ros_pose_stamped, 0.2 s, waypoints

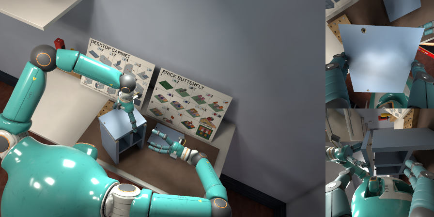R 380 -202 230, 0 100 -1, 0 -1 -100, 115, tips 0 -67 145, 12 65 147, -12 65 147. L 389 -47 280, -2 -1 -100, -46 -89 2, 126, tips 0 78 144, 12 -75 145, -12 -75 146. Base. Camera -193 -351 1284, 58 14 -80, 41 -90 13
right_pose: {position: {x: 0.3801, y: -0.2024, z: 0.2303}, orientation: {x: -0.710, y: -0.001, z: 0.000, w: 0.705}}
right_gripper: {position: 0.1149}
right_thumb: {thumb_x: 0.0000, thumb_y: -0.0666, thumb_z: 0.1453}
right_index: {index_x: 0.0115, index_y: 0.0655, index_z: 0.1467}
right_middle: {middle_x: -0.0115, middle_y: 0.0652, middle_z: 0.1469}
left_pose: {position: {x: 0.3894, y: -0.0467, z: 0.2803}, orientation: {x: 0.972, y: -0.235, z: -0.011, w: 0.006}}
left_gripper: {position: 0.1261}
left_thumb: {thumb_x: 0.0000, thumb_y: 0.0779, thumb_z: 0.1438}
left_index: {index_x: 0.0115, index_y: -0.0747, index_z: 0.1452}
left_middle: {middle_x: -0.0115, middle_y: -0.0748, middle_z: 0.1455}
base: {forward: 0.0000, left: 0.0000, turn_left: 0.000}

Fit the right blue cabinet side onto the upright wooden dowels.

right_pose: {position: {x: 0.3798, y: -0.2019, z: 0.2315}, orientation: {x: -0.710, y: -0.003, z: -0.001, w: 0.704}}
right_gripper: {position: 0.1154}
right_thumb: {thumb_x: 0.0000, thumb_y: -0.0676, thumb_z: 0.1456}
right_index: {index_x: 0.0115, index_y: 0.0659, index_z: 0.1467}
right_middle: {middle_x: -0.0115, middle_y: 0.0656, middle_z: 0.1468}
left_pose: {position: {x: 0.3894, y: -0.0467, z: 0.2743}, orientation: {x: 0.972, y: -0.234, z: -0.011, w: 0.006}}
left_gripper: {position: 0.1210}
left_thumb: {thumb_x: 0.0000, thumb_y: 0.0295, thumb_z: 0.1505}
left_index: {index_x: 0.0115, index_y: -0.0365, index_z: 0.1514}
left_middle: {middle_x: -0.0115, middle_y: -0.0381, middle_z: 0.1530}
base: {forward: -0.0005, left: 0.0003, turn_left: 0.000}
